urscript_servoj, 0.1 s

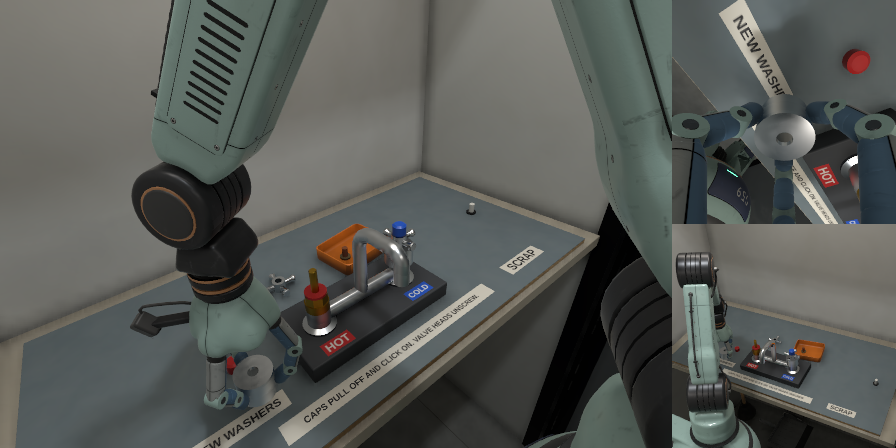R joints -33 14 128 -8 33 95, 298 200 80, -1 0 -100, 55 -83 0, 42, tips 0 -28 146, 25 15 146, -26 14 146. Torso joints 279. Base. Camera -1 254 456, 72 -47 -51, -58 -81 -8
servoj([-0.5705, 0.2369, 2.2265, -0.1331, 0.5755, 1.6620])
rq_move(179)
set_thumb([0.000, -0.028, 0.146])
set_index([0.025, 0.015, 0.146])
set_middle([-0.026, 0.014, 0.146])
set_torso([0.279])
set_base([0.000, 0.000, 0.0000])

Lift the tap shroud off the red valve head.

servoj([-0.5895, 0.3192, 2.2474, -0.1591, 0.4624, 1.8330])
rq_move(206)
set_thumb([0.000, -0.009, 0.138])
set_index([0.001, 0.000, 0.133])
set_middle([0.000, 0.001, 0.133])
